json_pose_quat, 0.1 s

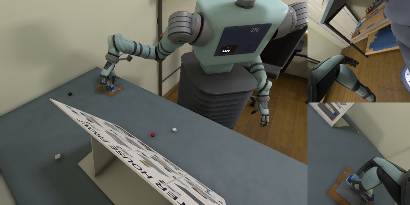R 50 -578 842, 0 0 -100, 68 -74 0, 9, tips 12 25 104, 13 55 105, 6 38 53. L 174 250 571, -1 0 -100, -100 0 1, 81, tips 13 10 103, 18 -89 104, 3 -90 105. Base. Camera 692 -419 1286, -73 6 -68, 12 99 -4
{"right": {"position": [0.050, -0.578, 0.842], "rotation": [0.000, 0.932, 0.363, 0.001], "gripper": 0.009, "thumb": [0.012, 0.025, 0.104], "index": [0.013, 0.055, 0.105], "middle": [0.006, 0.038, 0.053]}, "left": {"position": [0.174, 0.250, 0.571], "rotation": [0.001, 0.707, -0.707, -0.003], "gripper": 0.081, "thumb": [0.013, 0.010, 0.103], "index": [0.018, -0.089, 0.104], "middle": [0.003, -0.090, 0.105]}, "base": [0.000, 0.000, 0.000]}

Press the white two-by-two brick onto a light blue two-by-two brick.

{"right": {"position": [0.055, -0.580, 0.856], "gripper": 0.014, "thumb": [0.013, 0.020, 0.104], "index": [0.013, 0.058, 0.105], "middle": [0.006, 0.036, 0.059]}, "left": {"position": [0.174, 0.251, 0.571]}}
